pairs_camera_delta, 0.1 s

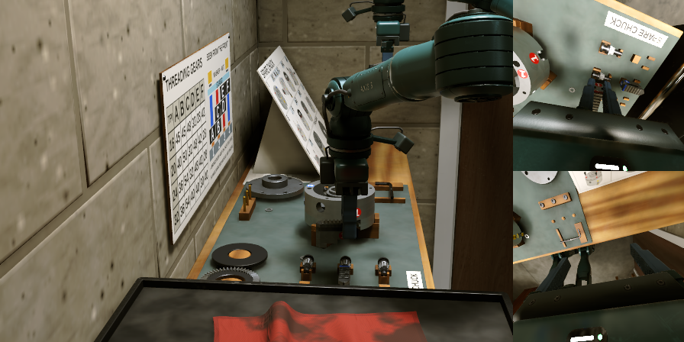R 282 -205 1520, 3 96 29, 17 -29 94, 110. L 145 90 1100, 3 96 29, -6 29 -95, 16. Base. Camera 505, -3 -95 -30

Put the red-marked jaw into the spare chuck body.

R: position x=+0 y=+0 z=+0 | L: position x=+22 y=-6 z=+13 rotation rx=+0.7 ry=+23.4 rz=+7.2 grip=-16 | base forward=+0 left=+0 turn_left=+0.0
